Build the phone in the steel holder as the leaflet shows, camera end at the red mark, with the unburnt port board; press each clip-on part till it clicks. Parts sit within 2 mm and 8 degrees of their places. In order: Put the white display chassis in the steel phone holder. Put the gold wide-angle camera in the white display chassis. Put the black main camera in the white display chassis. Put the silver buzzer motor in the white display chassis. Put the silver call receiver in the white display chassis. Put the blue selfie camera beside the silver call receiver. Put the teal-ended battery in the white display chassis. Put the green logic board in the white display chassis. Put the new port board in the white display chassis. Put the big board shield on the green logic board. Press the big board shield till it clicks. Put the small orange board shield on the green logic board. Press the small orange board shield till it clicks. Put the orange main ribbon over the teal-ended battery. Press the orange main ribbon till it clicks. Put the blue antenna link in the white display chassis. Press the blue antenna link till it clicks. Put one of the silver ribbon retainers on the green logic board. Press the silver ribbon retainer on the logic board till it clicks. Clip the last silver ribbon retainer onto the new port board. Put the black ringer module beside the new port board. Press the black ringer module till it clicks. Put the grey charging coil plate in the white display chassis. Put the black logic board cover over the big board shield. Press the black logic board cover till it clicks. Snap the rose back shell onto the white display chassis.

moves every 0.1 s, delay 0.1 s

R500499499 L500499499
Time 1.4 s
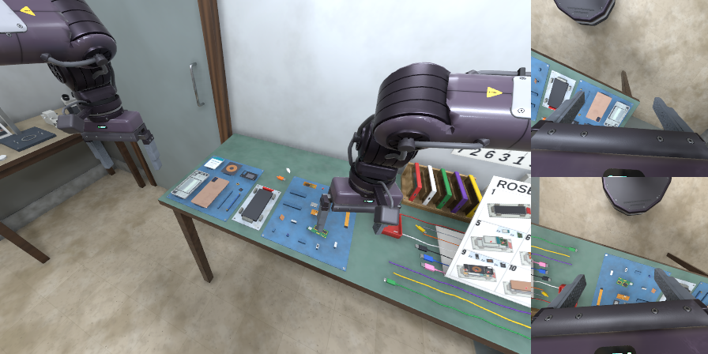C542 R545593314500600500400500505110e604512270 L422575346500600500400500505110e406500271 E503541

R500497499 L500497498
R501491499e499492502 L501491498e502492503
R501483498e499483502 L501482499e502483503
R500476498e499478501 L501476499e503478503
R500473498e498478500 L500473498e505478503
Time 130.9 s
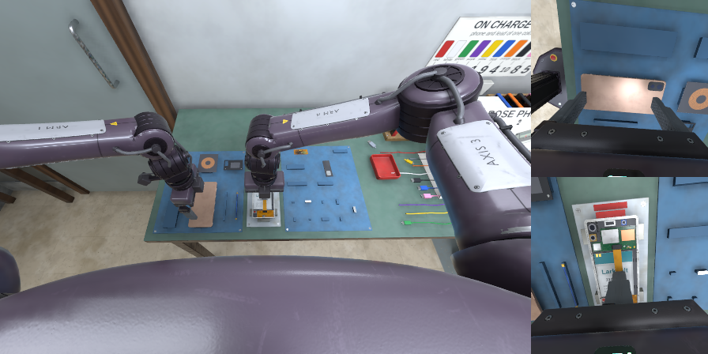C561 R500655320500600500600500501000e565551310 L447649314500600500499500600104e388548284 E500560

R501505499
R501505499
R501507499
hold
hold
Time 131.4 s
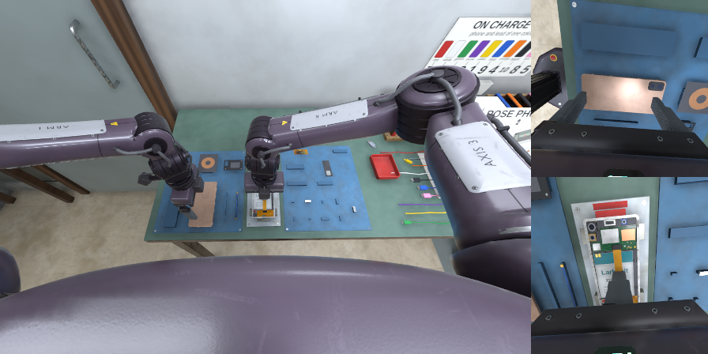C561 R500656320500600500600500501000e564552310 L447649314500600500499500600104e388548285 E500560

hold
R501503499
R501499499
R501495499
R503491499500500500527
R512489498
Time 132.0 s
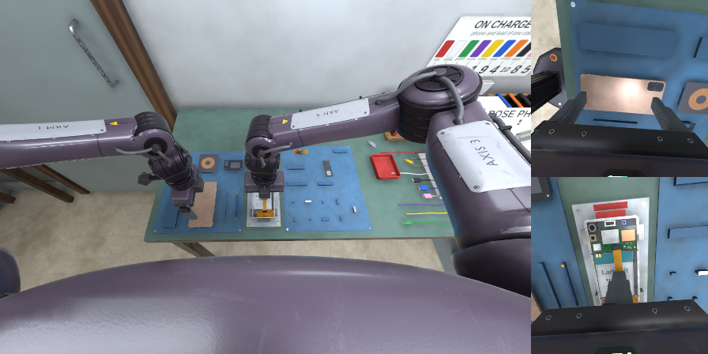C561 R501655319500600500600500501000e565551310 L447649314500600500499500600104e388548284 E500560

R523489498 L502499498
R537489498e535488494 L506499499
R548490497 L511499499
R553492497 L521500499
R553493497 L529501499
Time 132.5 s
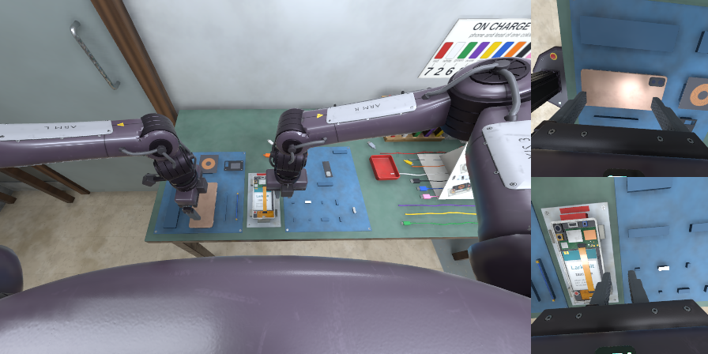C561 R518650319500600500600500501027e580547307 L450650314500600500499500600104e390548286 E500560

R553495497e543488479 L536503500
R552497497 L540506500
R547498497 L539507500
R540500497 L533507500
R528501498 L522506499
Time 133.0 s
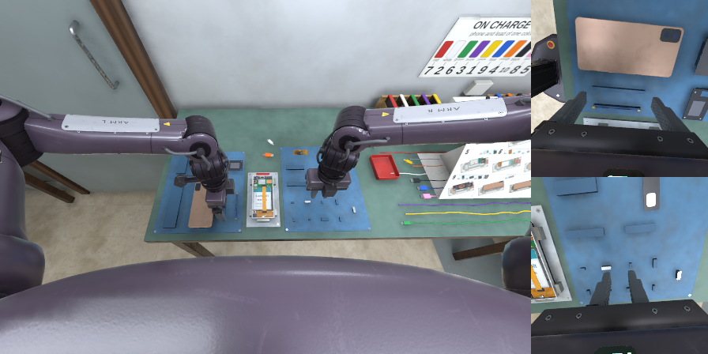C561 R545648318500600500600500501027e603542295 L470652314500600500499500600104e403552298 E500560

R516502498 L513504499
R506502499 L505503499
R501502499 L500503499
hold
hold
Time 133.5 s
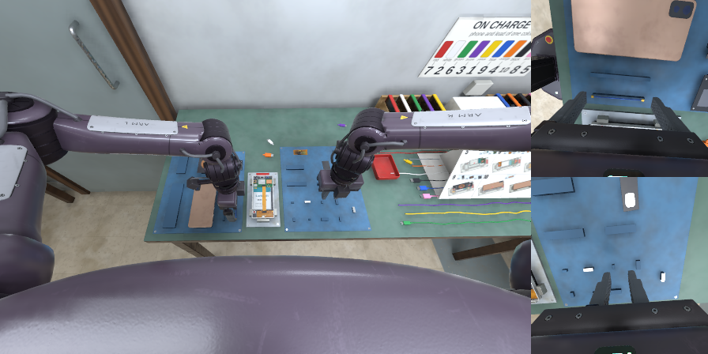C561 R552649317500600500600500501027e609542290 L475655314500600500499500600104e410555301 E500560

R500500499
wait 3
R499499499 L499500499
R498499499 L498500499
hold
hold
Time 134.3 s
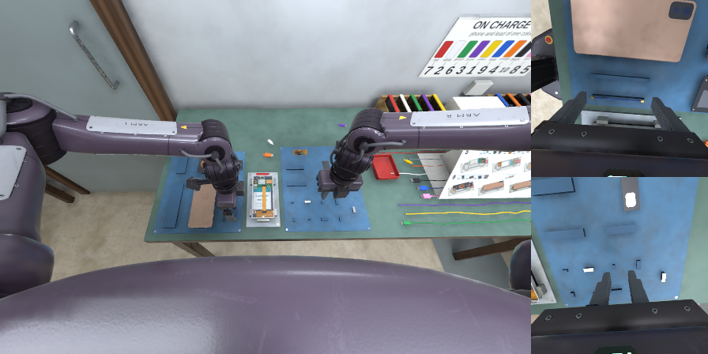C561 R552650317500600500600500501027e608542290 L475655314500600500499500600104e409555301 E500560

hold
L500503498
L500506498
L500507498500499500500e503501502
L500507498
L500505498
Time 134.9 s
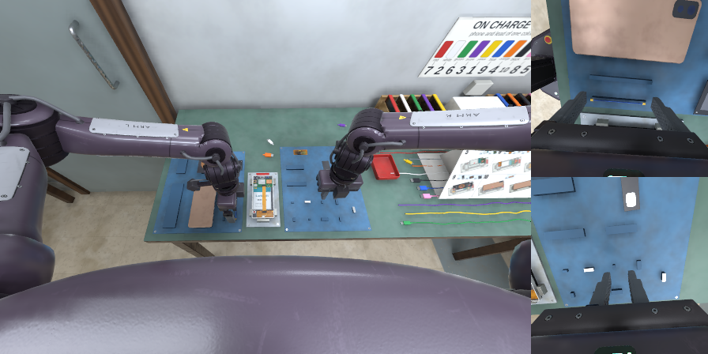C561 R552650317500600500600500501027e608542290 L475657314500600500499500600104e410556301 E500560

L500504498
L500502499
hold
hold
L500500499501500500482
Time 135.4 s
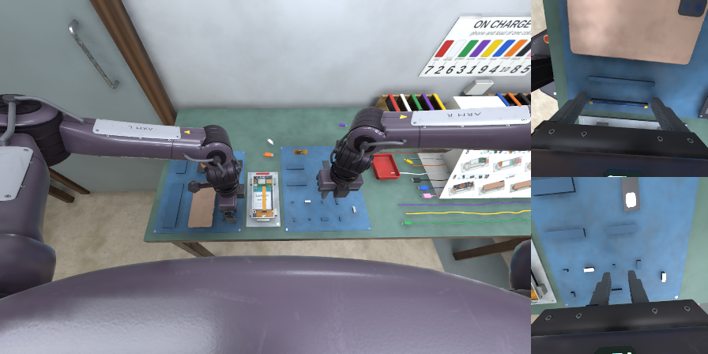C561 R552649317500600500600500501027e609542290 L475659314500600500498500600104e410556301 E500560

hold
hold
hold
hold
hold
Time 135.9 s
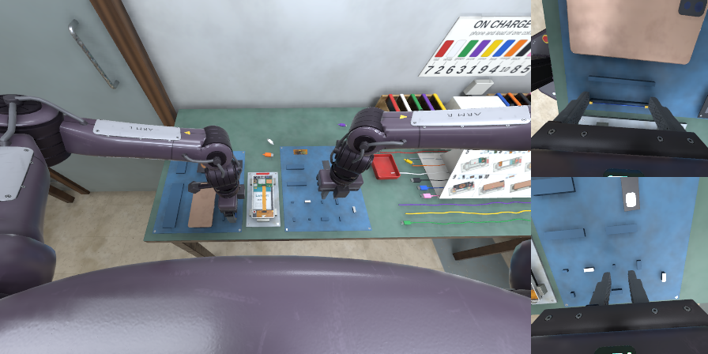C561 R552649317500600500600500501027e608542290 L475659314500600500498500600095e410556301 E500560

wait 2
L500495499
L501490499
L507487501
L515486502
L527489505
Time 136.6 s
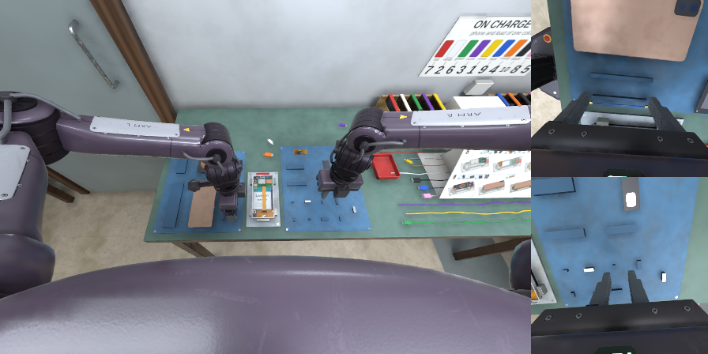C561 R552649317500600500600500501027e609542290 L476656314500600501498499600095e411555302 E500560

L535494507
L538497507
L537499506e535502510
L534500505500501499500e535501508
L529501505
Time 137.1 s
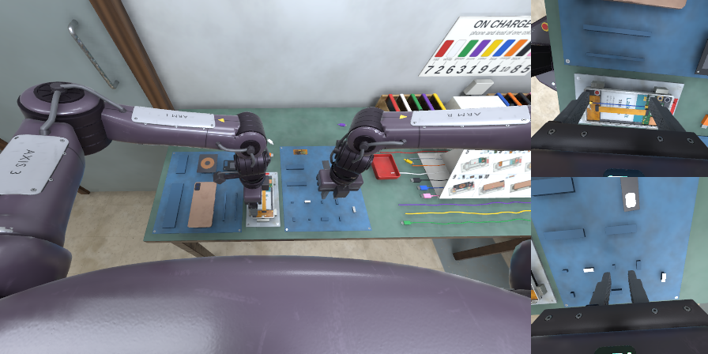C561 R551649317500600500600500501027e608542290 L494653317499600500498500600095e427556308 E500560

L520502504
L512502502
L505502500
L500502499
hold
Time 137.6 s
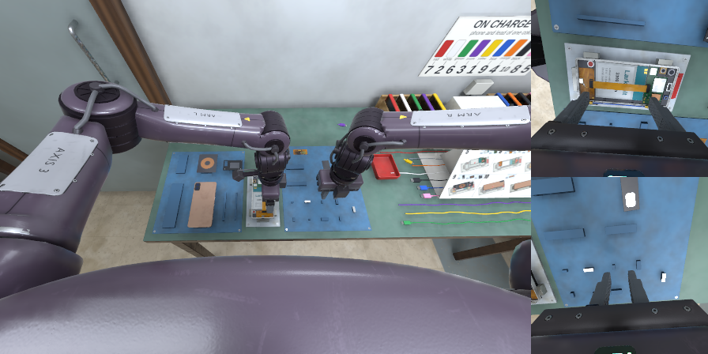C561 R551649317500600500600500501027e608542290 L504654320500600500499500600095e437557309 E500560

L499500499
hold
hold
L498502499
L498505498
L498505499
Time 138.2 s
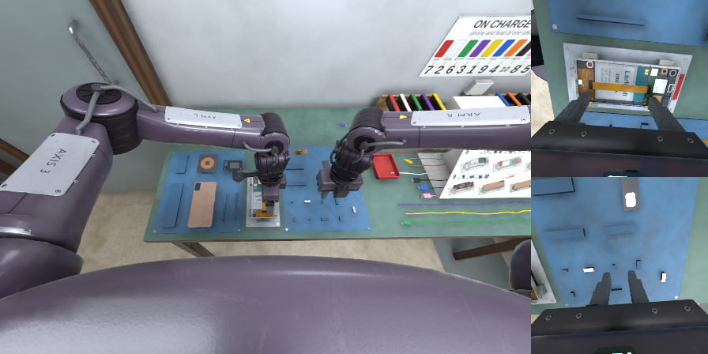C561 R551649317500600500600500501027e608542290 L504655320500600500499500600095e437557309 E500560

L498503499
L499501499
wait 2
L499500499500500500510
L499500499500500500505
hold
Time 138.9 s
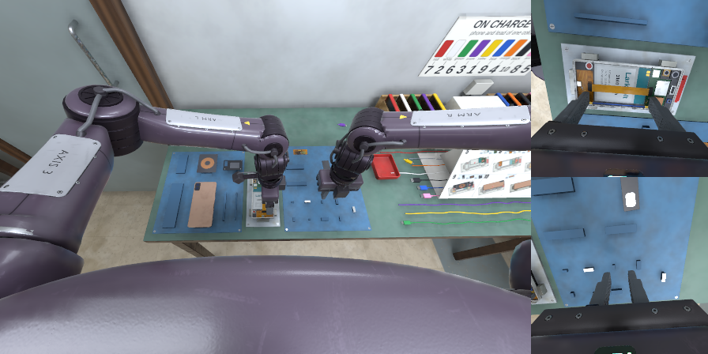C561 R551649317500600500600500501027e608542290 L504656319500600500499500600095e437558309 E500560

hold
hold
hold
hold
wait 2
L499497499
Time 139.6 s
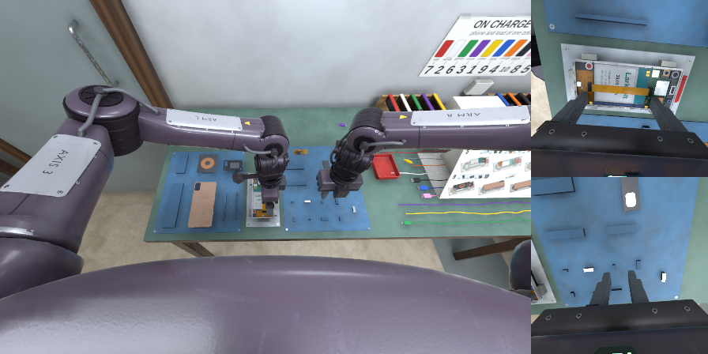C561 R551649317500600500600500501027e608542290 L504656319500600501499499600100e437558309 E500560

L499495499500500500486
L499495499
L500496499
L500498499
L500501499
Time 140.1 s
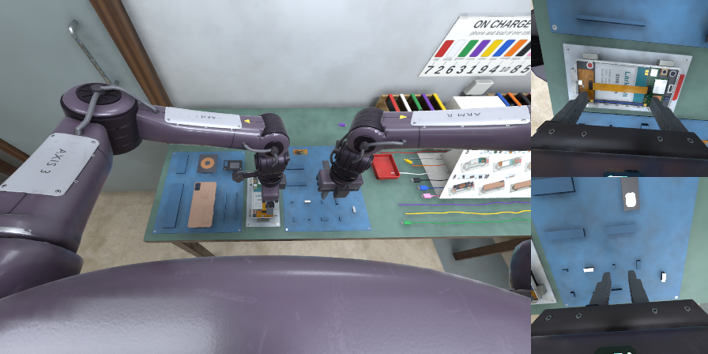C561 R551649317500600500600500501027e608542290 L504655319500600501499499600100e437557309 E500560

L499502499
L499502499
L499504499
L499505499
L499505499
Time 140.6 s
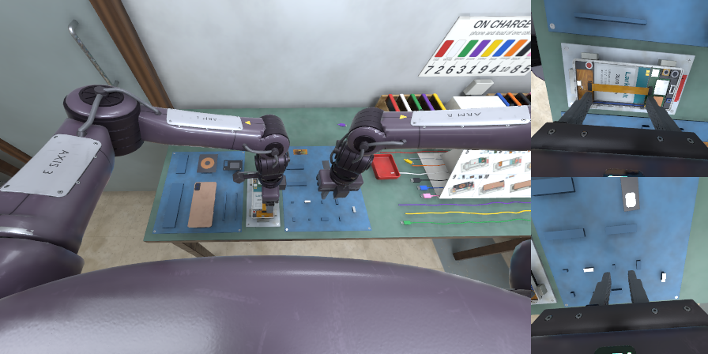C561 R551649317500600500600500501027e608542290 L504656319500600500499500600086e437558309 E500560

L499506499
L499507499
hold
hold
L499503499
L499499499
